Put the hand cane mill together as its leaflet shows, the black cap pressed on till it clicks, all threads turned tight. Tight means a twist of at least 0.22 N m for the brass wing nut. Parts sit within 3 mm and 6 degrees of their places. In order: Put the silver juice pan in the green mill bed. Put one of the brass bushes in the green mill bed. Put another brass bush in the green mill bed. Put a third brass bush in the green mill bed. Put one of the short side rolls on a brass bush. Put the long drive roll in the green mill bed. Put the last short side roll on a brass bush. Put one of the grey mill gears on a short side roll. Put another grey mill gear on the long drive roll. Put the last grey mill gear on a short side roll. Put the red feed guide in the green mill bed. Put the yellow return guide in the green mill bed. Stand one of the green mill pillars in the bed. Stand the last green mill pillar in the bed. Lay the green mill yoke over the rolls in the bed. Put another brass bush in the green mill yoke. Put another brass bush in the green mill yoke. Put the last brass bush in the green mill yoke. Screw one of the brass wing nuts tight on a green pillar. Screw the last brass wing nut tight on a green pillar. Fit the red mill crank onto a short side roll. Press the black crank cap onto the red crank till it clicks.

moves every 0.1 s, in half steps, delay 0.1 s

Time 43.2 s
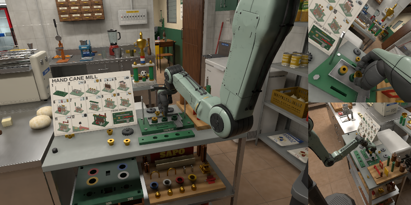C523 R509615493500600500480499598020t520535648i531574650m508575649r487552567e554572387

R500504500
hold
hold
hold
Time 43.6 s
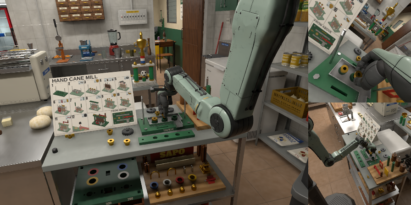C523 R509616493500600500480500598020t520535648i531574650m508575649r487552567e554572387

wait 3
R500500500500498500500
R500504500
R500506500499500502500
R500508500
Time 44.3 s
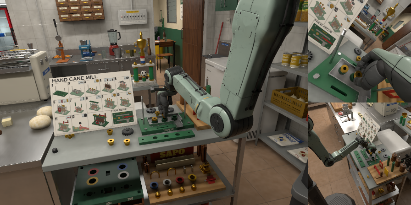C523 R509616493500600500479500598020t520535648i531574650m508575649r487552567e554572387

R500510500
R500510500
R500508500
R500508500
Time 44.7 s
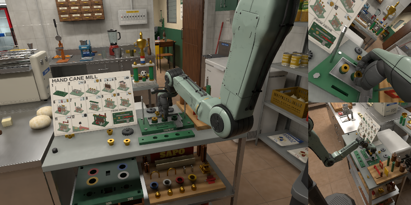C523 R509618493499600500479500598020t520535648i531574650m508575649r487552567e554572387

R500510500
R500508500
R498506499
hold
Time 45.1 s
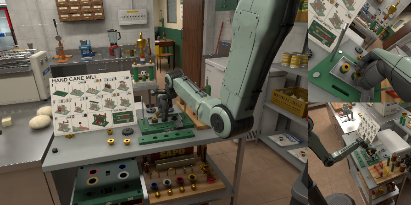C523 R509620494499600500479500598020t520535648i531574650m508575649r487552567e554572386

hold
Rt501513497i499493498m500495499
Rt500504499i500498499m500498499
Rt500499500i500501500m500501500
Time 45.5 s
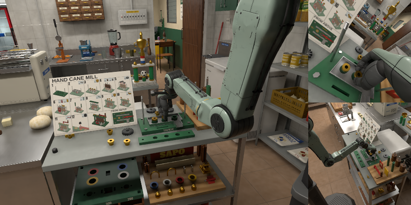C523 R509620494499600500479500598020t520535648i531574650m508575649r487552567e554572386

hold
Ri500501500m500501500
Rt500500499i500501500m500502501
Rt500498500i500503500m500504501
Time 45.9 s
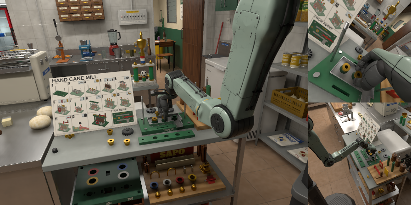C523 R509620493499600500479500598024t520532649i531576650m508575648r487552567e554572386

Rt500494500i500508500m500509501r500498504
Rm500511501r500497507
Rt500497500m500506501r500497509
R502496501t500501500r500498507
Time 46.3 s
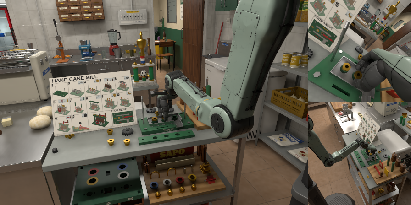C523 R509621493499600500479500598035t520528648i531582650m508583649r487550570e554572386

R502484501t500501500m500499500r500499505
R498472503500502500500m500499500r500500503
R493470517499512497500r500500502
R489474531498522496500
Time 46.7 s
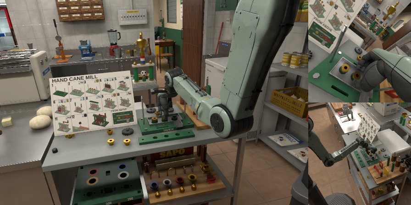C523 R509618494499600500480500598037t520528648i531584650m508584650r487548578e554572387

R485486542498528496500r500500501
R481496549499532495500
R483500550500534493500
R483502550500534493500
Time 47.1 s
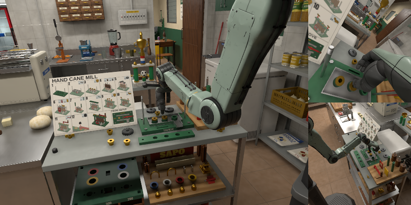C523 R506614502502600498501502600037t520528648i531584650m508584650r487548579e547569397

R484504548500532493500
R482506547500532493500
R483508546501532494500
R485508542501528494500
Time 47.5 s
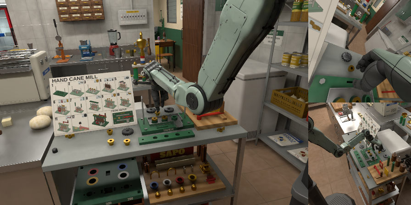C523 R502615513506600496527502596037t520528648i531584650m508584650r487548580e538562411

R488510532500522496500
R492512523501514498500
R497516510501508498500
R501514503
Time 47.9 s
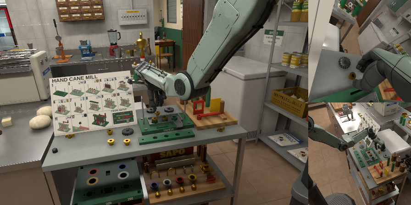C523 R500618521509599495543501590037t520528648i531584650m508584650r487548580e530555421

R500508500
hold
hold
hold
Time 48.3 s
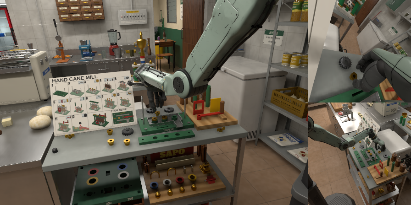C523 R500620521509599495544501590037t520528648i531584650m508584650r487548580e529554422

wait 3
R501510498
R501520498502498501500
R500526500
R500528500
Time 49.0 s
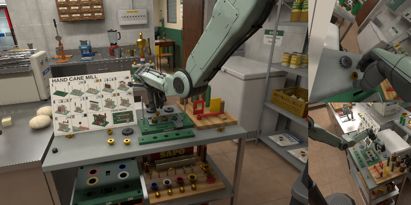C523 R500622521509599495544500590037t520528648i531584650m508584650r487548580e530554422

R500522500
R500516500
R500508500
hold
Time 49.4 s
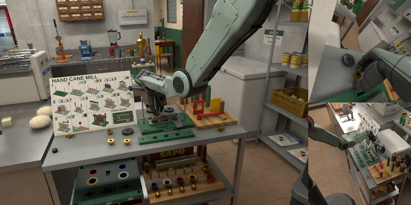C523 R500627521509599495544500590037t520528648i531584650m508584650r487548580e529554422

hold
Rt500501500i500498500m500498500
Rt500504500i500495500m500495500
Ri500495500
Rt499504500i500495500m500495500
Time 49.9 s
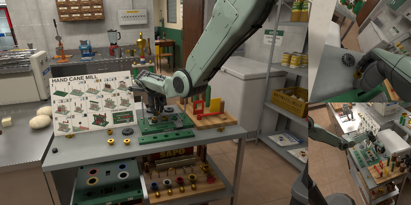C523 R500627521509600496544500590034t520529648i531582650m508582650r487548580e529554422

Rt499503500i500495500m500495500
Rt500503500i500495500m500495500
Rt500503500i500494500m500495500
Rt500501500i499499500m500499500
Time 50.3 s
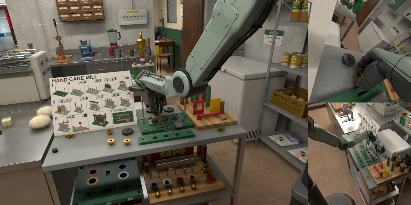C523 R500627521509600496544500590024t519533648i531576650m508576650r487548580e529554422

Rt501507499i499497499m500497499r500500499
Rt501515496i499495498m500495497r500500496
Rt502518495i499492497m500493496
Rr500500496
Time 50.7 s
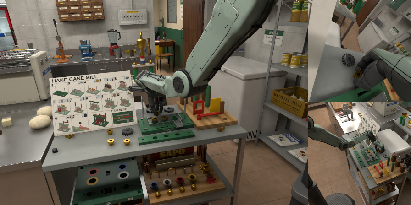C523 R500627521509600496544500590022t519534649i531575650m508575650r487548578e529554422

R500498500t501517495i498490497m499491497r500500497
R501484498r500500497
R502468497500498500500r500500497
R512458486500492500500r500501497
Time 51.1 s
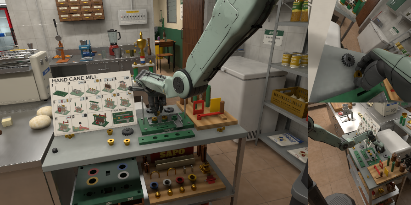C523 R500626521509600496544500590020t519535648i531574650m508575650r487548574e530554422

R524454475500486500500
R533458463500482500500r500501497
R540470454500476500500
R544482447498472499500
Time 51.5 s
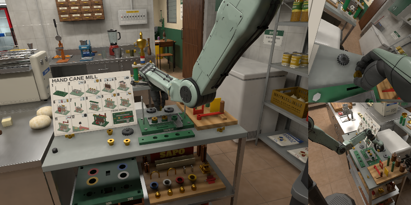C523 R504616516509600497535500594020t519535648i531574650m507575650r487549570e536561413

R549488443498468499500r500501498
R553492440500466500500
R551496444500470500500
R543498453498474499500r500501500
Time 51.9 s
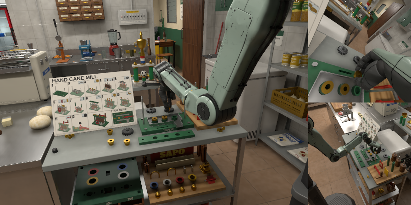C523 R515613504510600499511499599020t519535648i531574650m507575650r487550568e548569397

R527506469498482499500
R513514485498492499500
R503516495
R501514498
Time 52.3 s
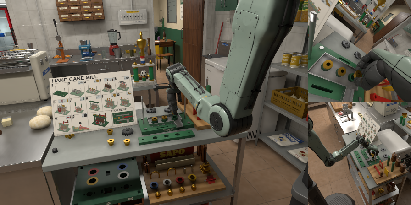C523 R522614496510599500497500600020t519535648i531574650m507575650r487551568e554572388

R501508498500500500500
hold
hold
hold
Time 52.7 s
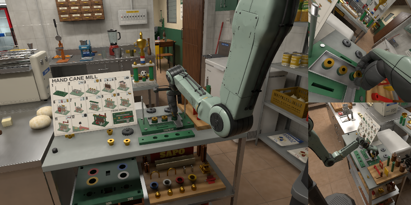C523 R522616496510599500497500600020t519535648i531574650m507575650r487551568e554572387

hold
hold
hold
hold
R499502502
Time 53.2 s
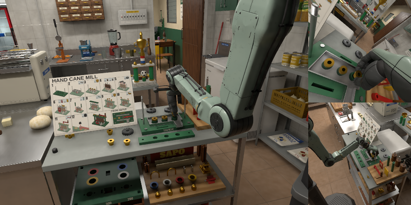C523 R522616496510599500497500600020t519535648i531574650m507575650r487551568e554572387

R499506502501500503500
R499508502
R500508500
R501508498
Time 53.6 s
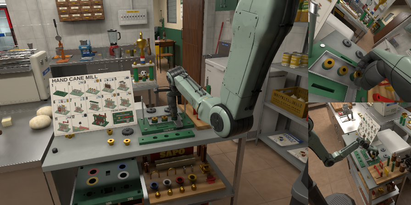C523 R522618496509600500497500600020t519535648i531574650m507575650r487551568e554572387

R501508498
R500508500
R500508500
R500508500
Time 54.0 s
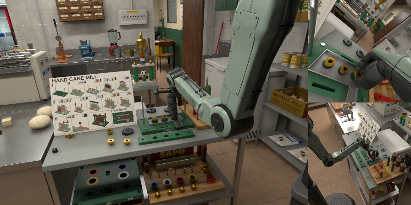C523 R522619496509600500497500600020t519535648i531574650m507575650r487551568e554572387

R500508500
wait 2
R500500500
hold
Rt501513497i499493498m500493497
Rt500504499i500498499m500498499
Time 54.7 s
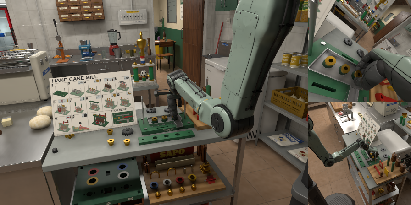C523 R522621496509600501497500600020t519535648i531574650m507575650r487551568e554572387

Rt500499500i500501500m500501500
hold
Ri500501500m500501500
Rt500499500i500501500m500501500
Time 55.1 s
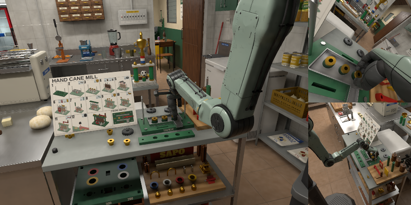C523 R522621496509600501497500600024t519533648i531576650m507576650r487551568e554572387

Rt500497500i500503500m500503500
Rt500493500i500508500m500508500r500499503
Rt501490500i500511500m500510500r500499506
Rt501489500i500512500m500512500r500499506
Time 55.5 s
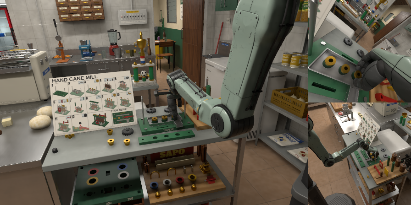C523 R522621496509600501497500600030t519530648i531579650m507580650r487551568e554572387

Rt501490500i500511500m501510500r500499507
Rt500494500i500508500r500499506
Rt500498500i500508500r500499505
Ri500509500r500499503
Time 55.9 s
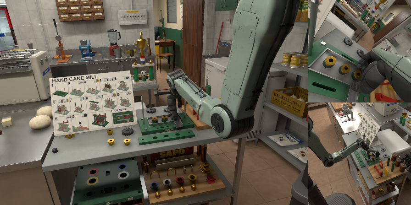C523 R522621496509600501497500600053t520518648i530589650m508593650r487549577e554572386

Ri500509500
Ri501509501
R501500503i501510501
R501486503i501510501
R500470504i501511501
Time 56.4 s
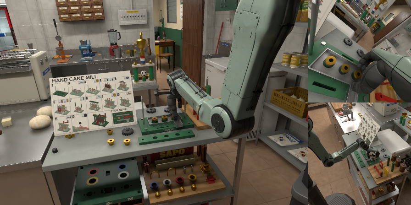C523 R522620496509600501497500600055t520518648i530592650m508594650r487548580e555572386

R499448506i500504500
R501430510i500496500
R506420526i500494500
R511422545499498502500i500495500
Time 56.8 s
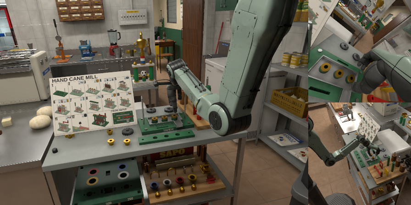C523 R522607498509600501497499600058t520518648i531598650m508594650r487548580e554572389

R522440570498498503500
R536460585498498503500
R547468587
R554468582501500503500
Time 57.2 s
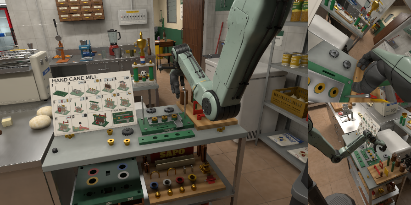C523 R528595514507600500495501600057t520518648i531595650m508594650r487548580e551568404

R559466578501498505500
R563466575501498505500
R564468574
R567470573501500503500
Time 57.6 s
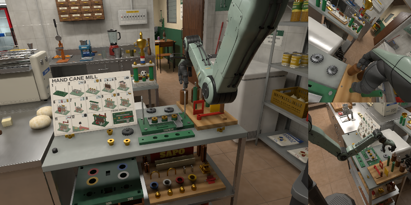C523 R542588532504600499494501600057t520518648i531595650m508594650r487548580e555561420

R568478571502498504500
R564492569502498504500
R553524556501498503500
R539552541501500503500
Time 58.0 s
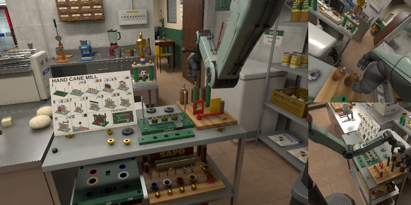C523 R556585547501600499493501600057t520518648i531595650m508594650r487548580e561552434

R520560521
R505552507
R498540499503500499500
R498522496
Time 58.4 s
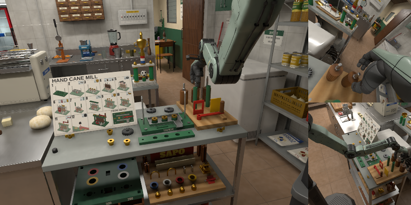C523 R560597552500600499493501600056t520518648i531595650m508594650r487548580e564549437

R499508497
R500502500
hold
hold
hold
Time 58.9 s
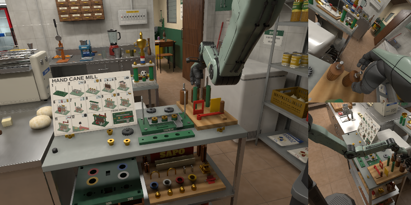C523 R560599552500600500493500600056t520518648i531595650m508594650r487548580e564550436

hold
hold
R500510500
R498522499
R498530499
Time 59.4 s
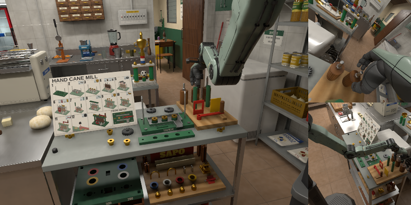C523 R560600552500600500493500600056t520518648i531595650m508594650r487548580e564550436

R498532499
R500528500
R500520500
R501510498
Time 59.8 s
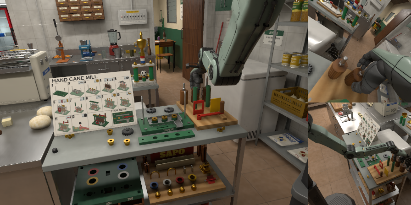C523 R560607552500600500493500600056t520518648i531595650m508594650r487548580e564550436

hold
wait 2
Rt500501500i500498500m500498500
Rt500504500i500495500m500494500
Ri500495500
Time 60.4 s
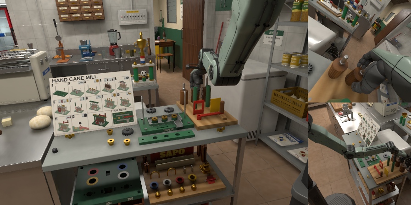C523 R560608552500600500493500600056t520518648i531594650m508594650r487548580e564550436

Rt500504500i500494500m500494500
Rt500504500i500494500m500494500
Ri500494499m500499499
Rt500504500i500494500m500500499
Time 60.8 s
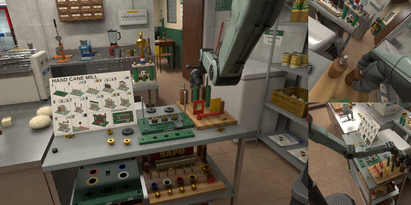C523 R560608552500600500493500600045t520523649i531587650m508587650r487548580e564550436

Rt500505499i499497499m500496498
Rt501517497i499492499m499489498r500500497
Rt502527494i498487497m499484496r500500496
Rt503530492i498485496m499484495
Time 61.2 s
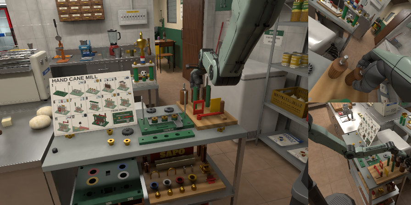C523 R560608552500600500493500600042t519524648i531585650m508586649r487548579e564550436

Rt503531492i498484496m500483495r500500496
R500498500
R500484500r500500497
R500466500t502524494i499488497m500487496r500501497
